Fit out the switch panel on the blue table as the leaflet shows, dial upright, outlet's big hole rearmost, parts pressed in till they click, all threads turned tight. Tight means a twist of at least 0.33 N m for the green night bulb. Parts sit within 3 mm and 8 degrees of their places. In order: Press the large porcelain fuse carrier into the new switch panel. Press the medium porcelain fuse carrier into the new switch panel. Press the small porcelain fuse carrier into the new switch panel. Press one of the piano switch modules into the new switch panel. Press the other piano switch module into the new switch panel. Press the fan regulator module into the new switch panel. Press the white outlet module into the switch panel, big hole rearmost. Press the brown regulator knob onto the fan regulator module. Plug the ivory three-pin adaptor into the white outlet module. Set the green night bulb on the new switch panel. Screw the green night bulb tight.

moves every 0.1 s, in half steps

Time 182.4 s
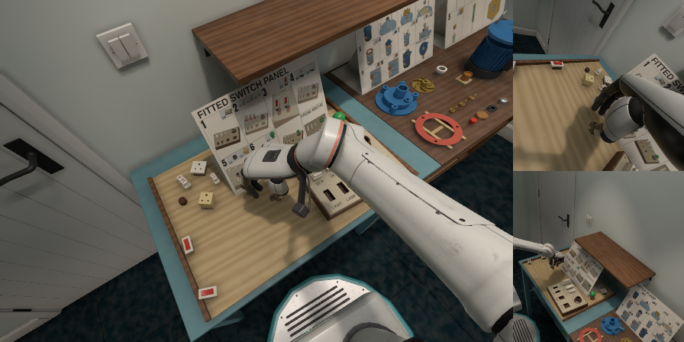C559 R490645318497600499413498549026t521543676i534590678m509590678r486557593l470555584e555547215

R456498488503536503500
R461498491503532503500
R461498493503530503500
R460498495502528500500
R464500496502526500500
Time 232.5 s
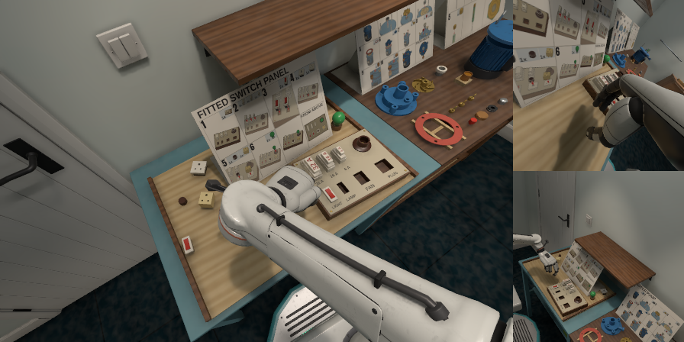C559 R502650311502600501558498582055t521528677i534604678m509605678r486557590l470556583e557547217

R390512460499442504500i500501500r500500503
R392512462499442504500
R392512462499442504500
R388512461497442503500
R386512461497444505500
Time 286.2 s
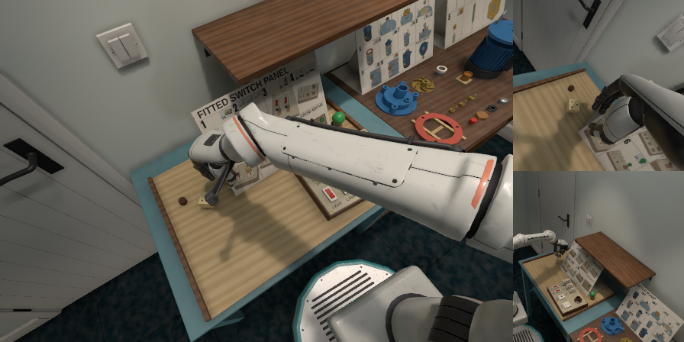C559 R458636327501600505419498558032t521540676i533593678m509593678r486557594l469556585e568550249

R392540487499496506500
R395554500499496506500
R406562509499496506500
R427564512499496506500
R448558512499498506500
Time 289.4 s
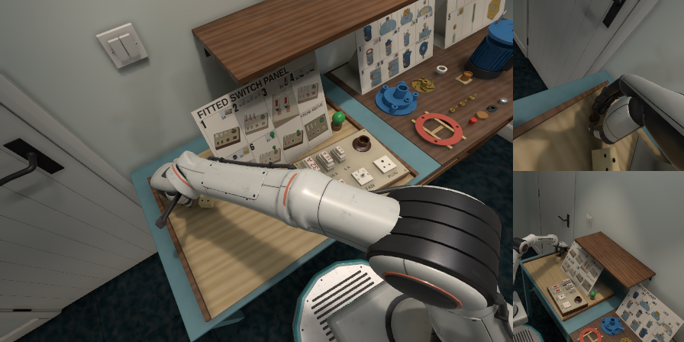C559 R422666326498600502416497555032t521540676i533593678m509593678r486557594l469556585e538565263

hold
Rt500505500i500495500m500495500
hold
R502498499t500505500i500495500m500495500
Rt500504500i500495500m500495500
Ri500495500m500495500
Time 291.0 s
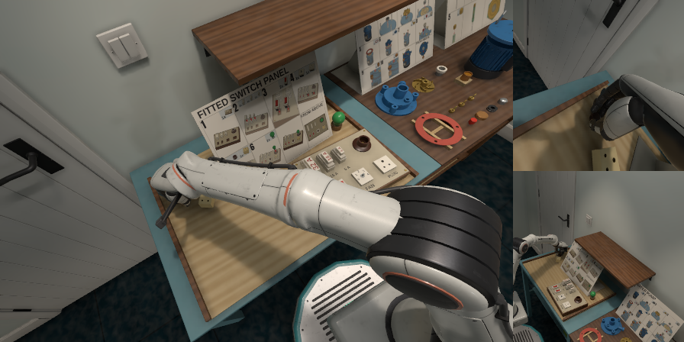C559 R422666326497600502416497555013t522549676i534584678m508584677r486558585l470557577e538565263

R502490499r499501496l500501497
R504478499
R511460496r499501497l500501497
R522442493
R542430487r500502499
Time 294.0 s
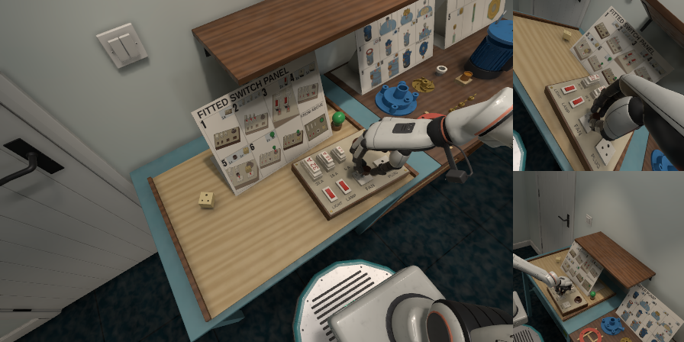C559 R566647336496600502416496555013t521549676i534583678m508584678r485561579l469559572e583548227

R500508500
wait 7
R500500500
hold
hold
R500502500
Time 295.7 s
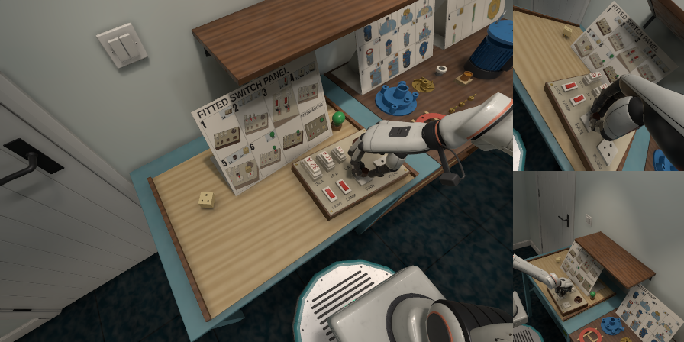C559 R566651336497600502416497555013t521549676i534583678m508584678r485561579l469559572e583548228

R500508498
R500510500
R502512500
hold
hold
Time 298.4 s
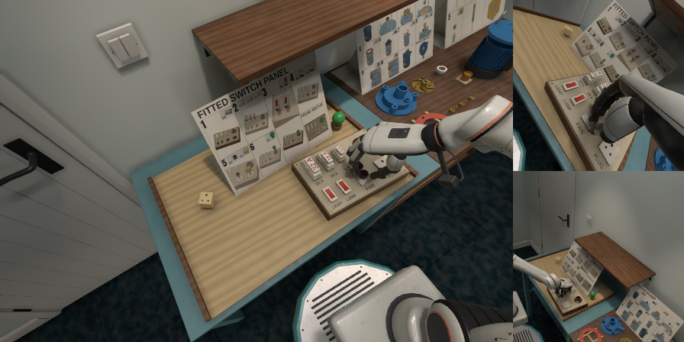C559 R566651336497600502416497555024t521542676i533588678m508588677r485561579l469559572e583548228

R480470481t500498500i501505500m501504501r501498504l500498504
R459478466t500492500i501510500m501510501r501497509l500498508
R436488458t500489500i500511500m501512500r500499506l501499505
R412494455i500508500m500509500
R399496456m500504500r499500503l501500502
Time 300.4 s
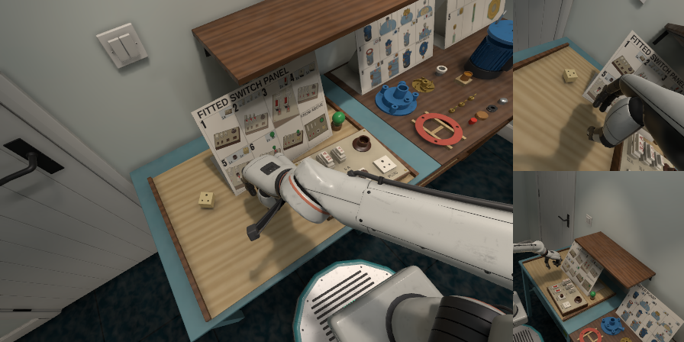C559 R488646315499600502448498585049t521531676i534601678m509602678r486557594l470556585e590547233

R423502505502538500500
R407504509502548500500
R397510511500550500500
R396514515500548500500
R408514515502542500500
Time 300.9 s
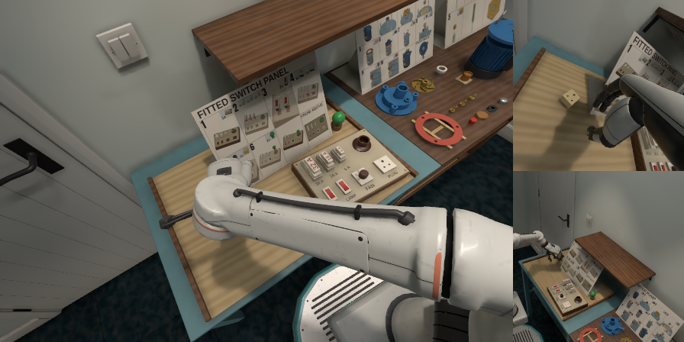C559 R466648317500600502483498599049t521531676i534601678m509602678r486557594l470556585e562551246

R420516516502534500500
R439516516500522502500
R458512515500514502500
R475506511501508502500
R489504504501504502500
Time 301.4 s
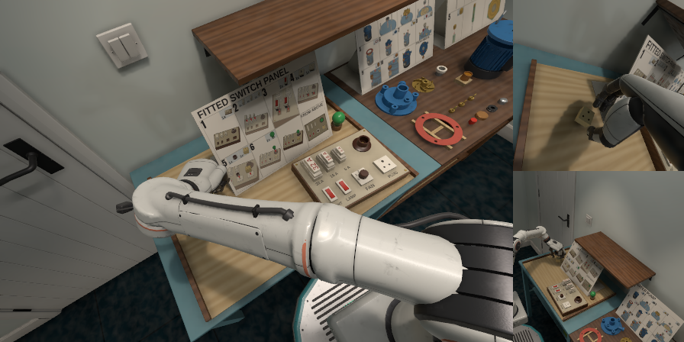C559 R448652322501600502509498600049t521531676i534601678m509602678r486557594l470556585e542559252

R498502501
hold
R502498500500500500500
hold
hold
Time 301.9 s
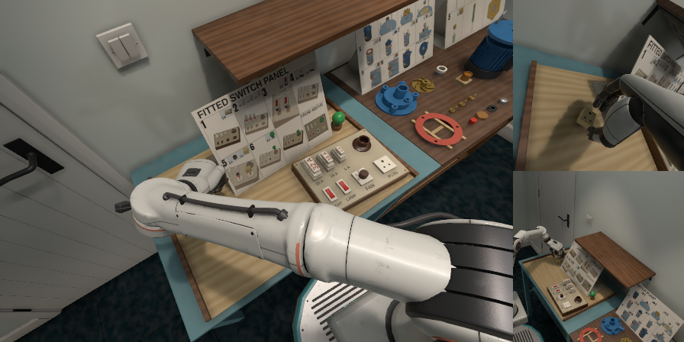C559 R447653322500600502510498599049t521531676i534601678m509602678r486557594l470556585e542560253

hold
hold
hold
R504496499
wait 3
R496508501
R489518504
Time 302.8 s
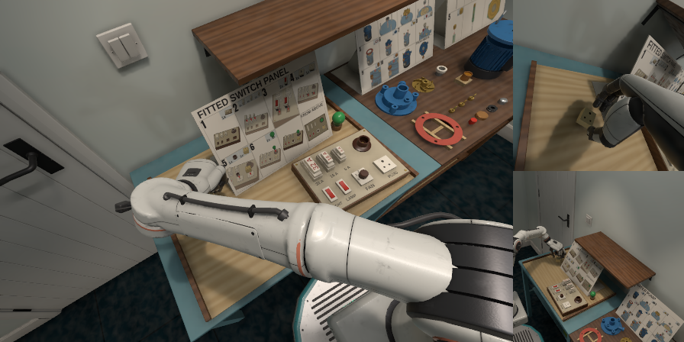C559 R447653322500600502510498599049t521531676i534601678m509602678r486557594l470556585e541560253

R489528504
R493532503
R498528501
R500516500
hold
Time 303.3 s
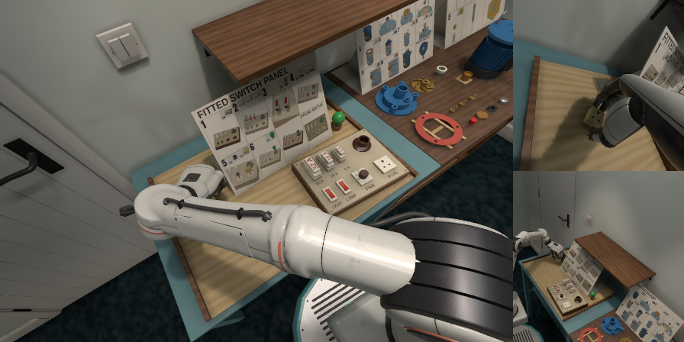C559 R444661323500600502510498599049t521531676i534601678m509602678r486557594l470556585e537563254

hold
hold
Rt501504500i500496500m500495500
hold
Ri500496500m500495500
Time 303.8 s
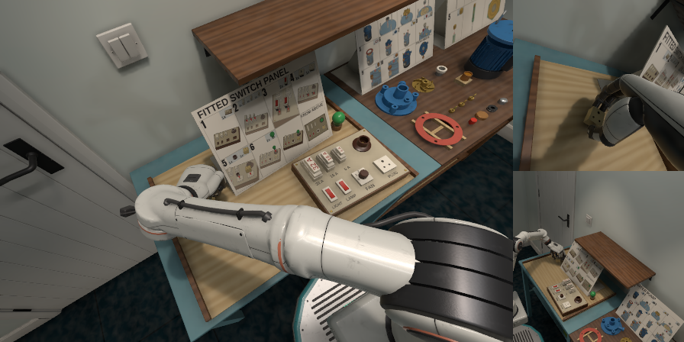C559 R444661323500600502510498599042t521534676i534598678m509598678r486557594l470556585e537563254

Rt500503500i500496500m500495500
Ri500496500m500495500
Rt500503500i500496500m500495500
Rt500504499i500498499m500498499r500500499
Rt501517496i499493498m500493497r500501496l500500497
Rt503529492i498488497m499488495r500500496l501500496
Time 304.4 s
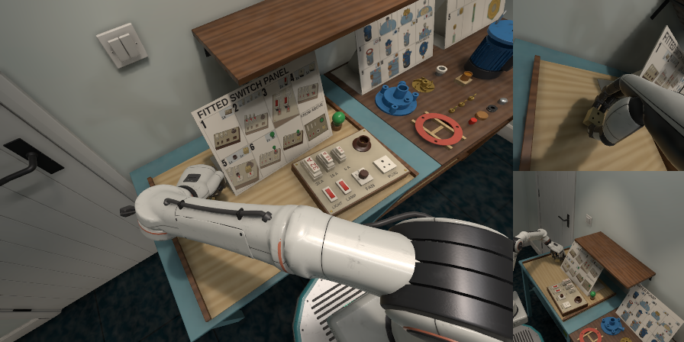C559 R444661323500600502510498599037t521536676i534594678m509593678r486557594l470556584e537563254

Rt503532490i498486496m499485494r500500496l501501496
Rt503532491i498484496m499484494r500500496l501501496
Rr500500496
Rr500501496l500501497
Rt503531490i498484495r500501496l500501497
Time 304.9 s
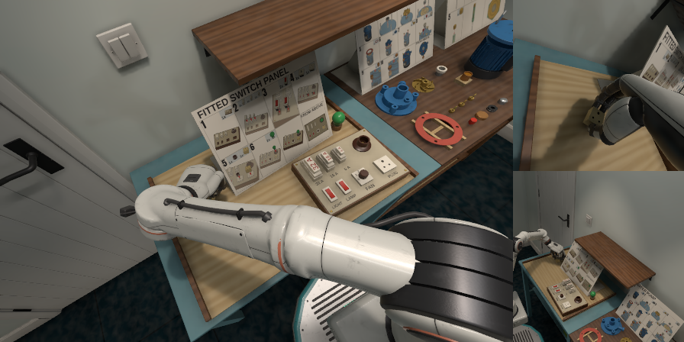C559 R444661323500600502510498599034t522538676i534594678m509593678r486557586l470557578e537563254

hold
R502492499r500501496l500501497
R502478499
R503456497500498500500
R504438493500496500500r499502498l500501498
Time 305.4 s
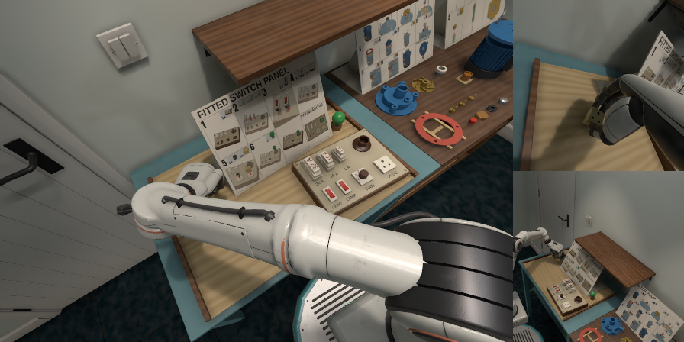C559 R444658323500600502510498600034t522538676i534594678m509593678r486558581l469559574e539562254

R523422491500492500500
R553414494502486499500
R585420504502482500500
R607438517500480500500
R617456525498480500500
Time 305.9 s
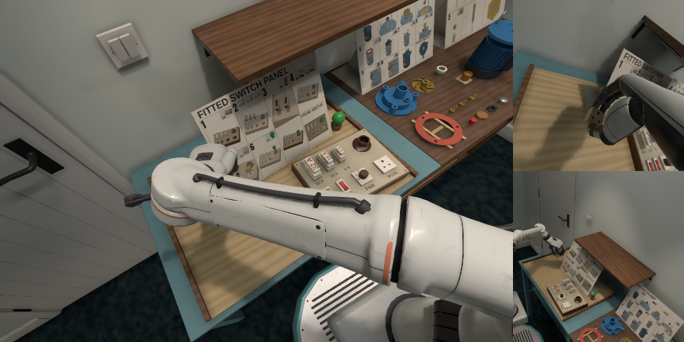C559 R458638323500600504497496600034t522538676i534594678m509593678r486560580l469560572e560551247

R621466526498482500500
R623472527500482500500
R623478527500482500500
R624484525500484500500
R626488525500484500500
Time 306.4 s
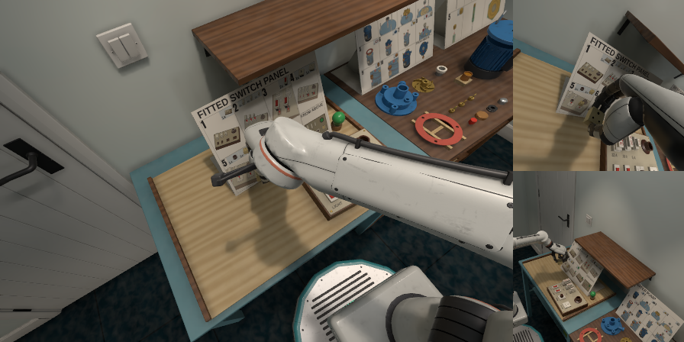C559 R491631330498600503479497598034t522538676i534594678m509593678r486560580l469560572e587547234

R626492525499486498500
R625496527499486498500
R627502528500488498500
R625506527500488498500
R623510527500490498500
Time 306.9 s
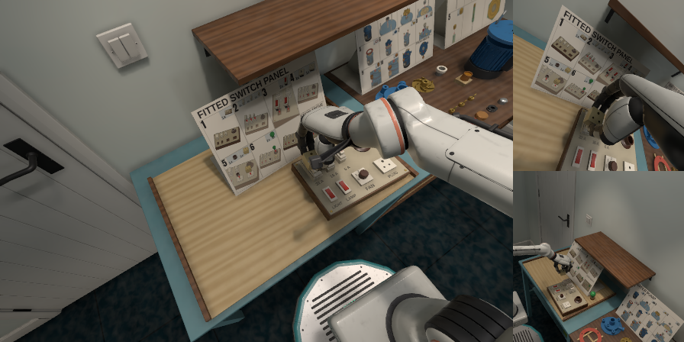C559 R528630337497600502464497593034t522538676i534594678m509593678r486560580l469560572e595550218

R623514529499490498500
R623520527499490498500
R623524527499492496500
R622530522499492496500
R621534518500492498500
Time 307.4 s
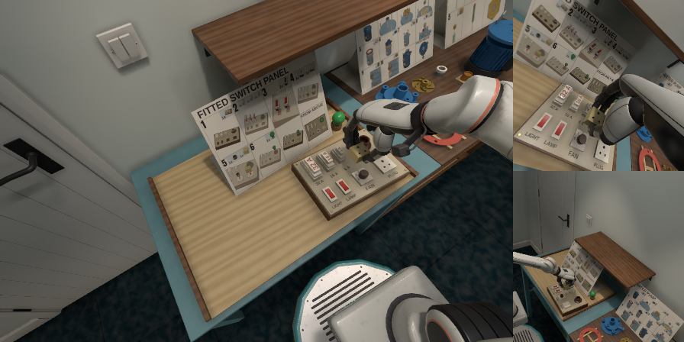C559 R562636344497600501456498590034t522538676i534594678m509593678r486560580l469560572e585550216

R610536513500494498500
R592534509
R567532505499498496500
R540528503500498498500
R520522501500498498500
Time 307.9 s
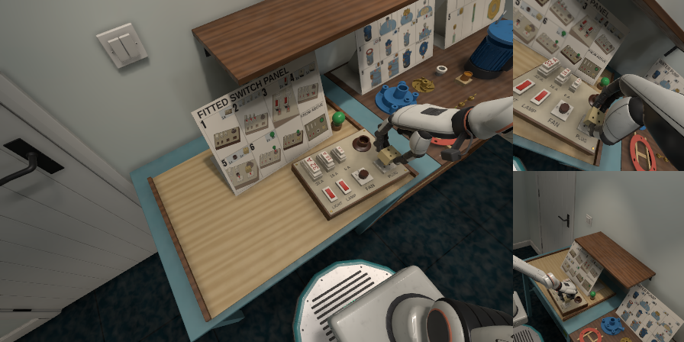C559 R584645347496600502453497588034t522538676i534594678m509593678r486560580l469560572e581548225

R508514500
hold
R498502500
hold
R500500500
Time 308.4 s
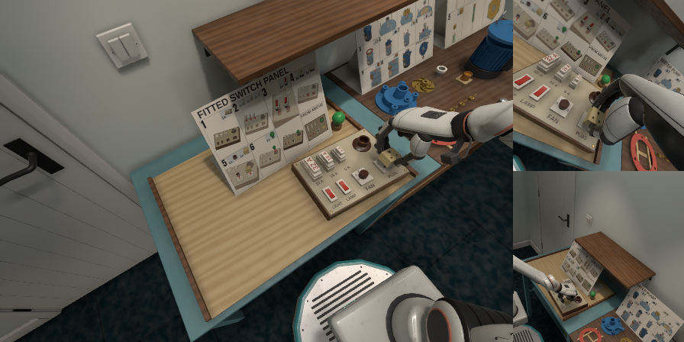C559 R585647347497600502452497588034t522538676i534594678m509593678r486560580l469560572e582548226

hold
Rt502531490r500501499
hold
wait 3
R498500500
hold
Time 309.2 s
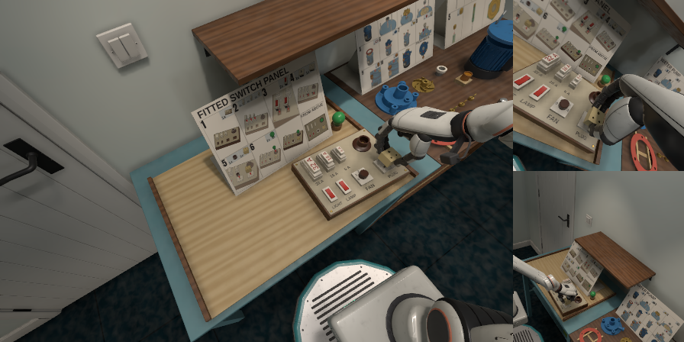C559 R585647347497600502452497588034t521538676i534593678m509593678r486561579l469560572e582548226

hold
R500500498
hold
R500500500
R500502502
R500504502499500498500
R500508500
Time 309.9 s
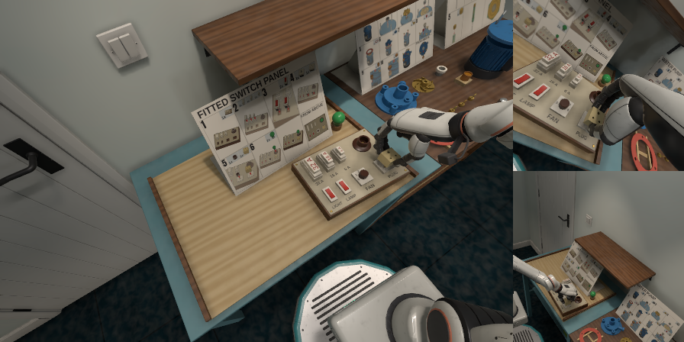C559 R585648347499600501452498588034t521538676i534593678m509593678r486561579l469560572e582548227

R498508500
R498510500
R500510500
hold
R500506498
hold
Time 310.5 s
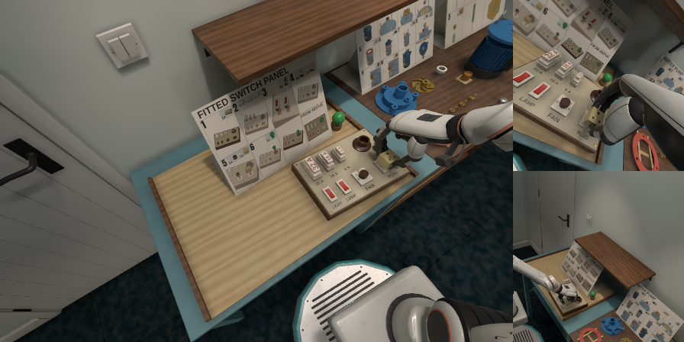C559 R585650347498600501452498588034t521538676i534593678m509593678r486561579l469560572e582548227

hold
R500510500
R500518500
R498524500
R499528498
R500532498
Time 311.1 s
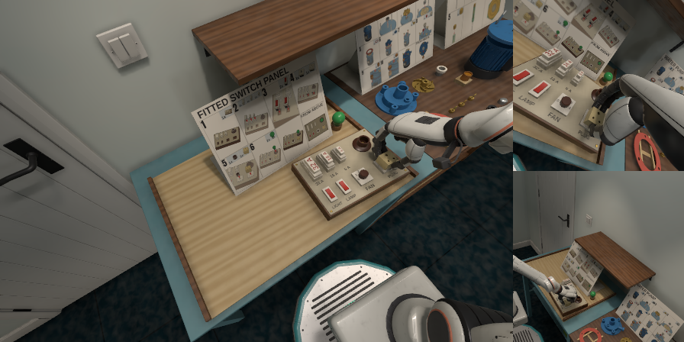C559 R585652347499600501453498588033t521538676i534593677m509592677r486561579l469560572e583548229

R500528500
R500528498500500500500
hold
hold
R500516498
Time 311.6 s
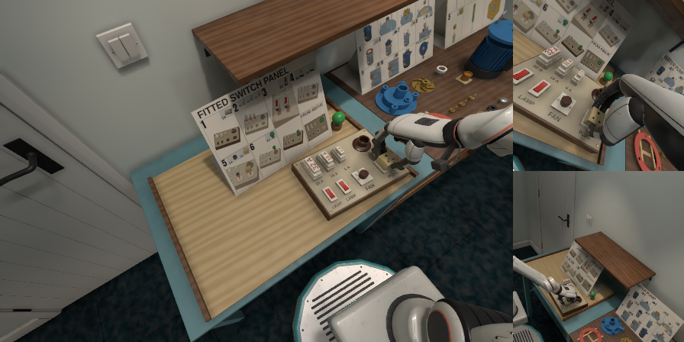C559 R585653347499600502453497588033t521537676i534592677m509592677r486561579l469560572e582548228

R500508498t502525493i498489497m500489496
R500506500t501508498i499496499m500496498
R500504500t500499500i501500500m499500500
Rt500499500i500501500m500501500
Rt500499500i500502500m500502500
R500502498t500499500i500502500m500502500
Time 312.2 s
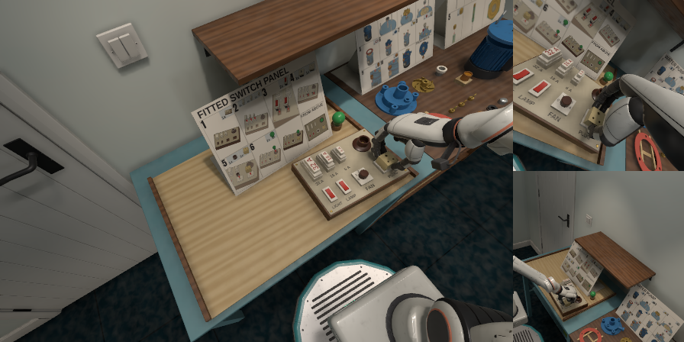C559 R584653347499600502453498588038t521535676i534595677m509594677r486561579l469560572e582548228

R500498498
R500488500t500499500
R500476502t500500499
R497466505t500501500i500501500m500502500r500499502l500499502
R493460513498500500500t500498500i500504500m500505500r500498503l501498503
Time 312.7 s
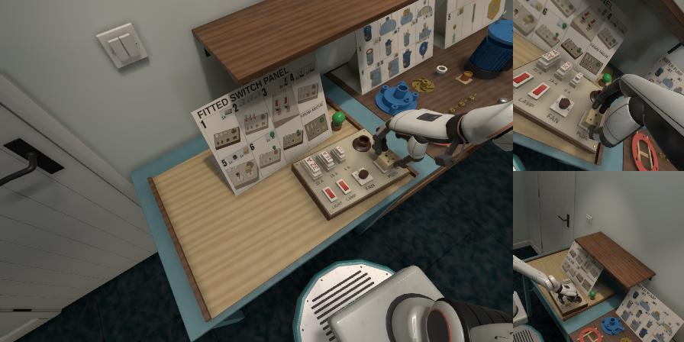C559 R584648348498600502453498588040t521534675i534596677m509596677r486560580l469559572e582548227

R484460535495502497500t500496501i500506500m500507500r500499505l500499504
R474462560491504496500r500496506l500499505
R462476582487506493500m500503501r500498508l501499504
R455486596486506491500i500501501l501499503
R451496604484506490500r500501505l501500502
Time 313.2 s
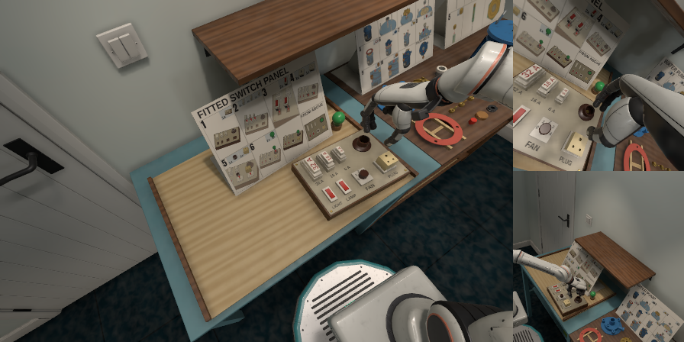C559 R577640364504600491456510589051t521530676i534602678m509603678r486557590l469557579e585547243

R451500604483508492500r500500503l500500502
R452512600485508492500r500500503l500500502
R454522598485508492500l500500502
R462530582489506493500l500500502
R471530563493504496500
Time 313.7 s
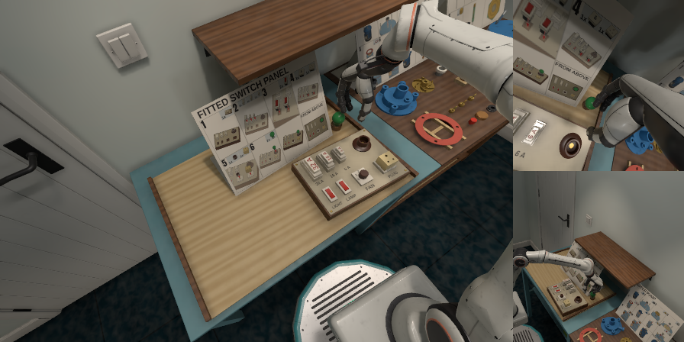C559 R565644390510596474464528589051t521530676i534603678m509603678r486557594l469557582e582557278

R480524541497502497500l501499501
R490518524500502498500l501499501
R493510513502502500500
R496506507l500499501
hold
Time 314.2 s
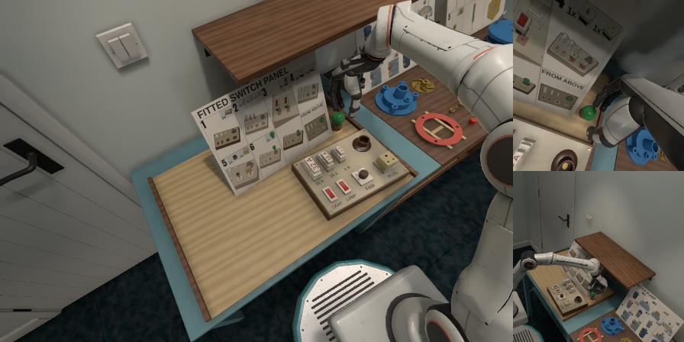C559 R561649397511595471466531589051t521530676i534603678m509603678r486557594l470556584e580563287

hold
hold
hold
hold
R492508498
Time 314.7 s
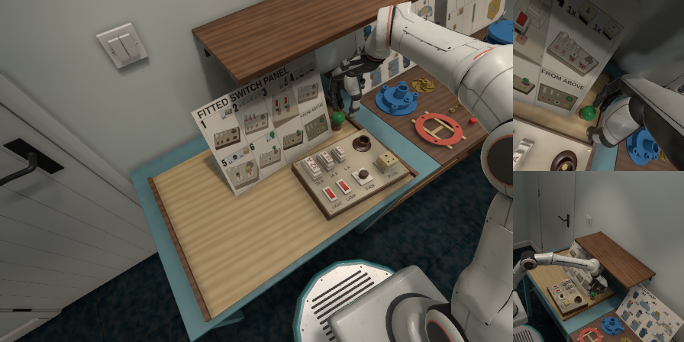C559 R561649398511595472466530589051t521530676i534603678m509603678r486557594l469555584e580563286

R484520498
R484532498
R490534498
R496528499
R499516498
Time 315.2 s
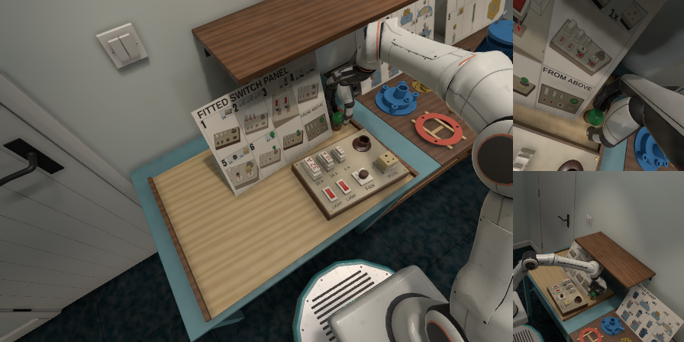C559 R558657398511595471466531589051t521530676i534603678m509603678r486557594l469555584e579564288

R500506498
hold
hold
Rt500502501i500496500m500497500
Rt500504501i500493500m500495500
Rt500505500i500493500m500495500
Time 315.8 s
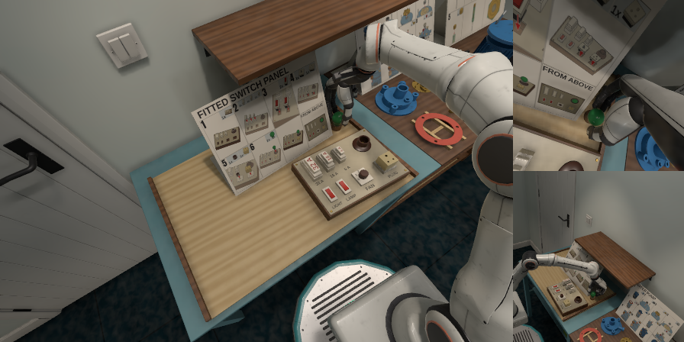C559 R558658398511595471466531589044t521533677i534597678m509599678r486557594l469555584e579564288

Rt500506500i500493500m500495500
Rt500506500i500493500m500495500
Rt500501500i500498500m500495500
Rt501503499i499496499m500499500
Rt501512497i499493498m500497498r500501498l501500499
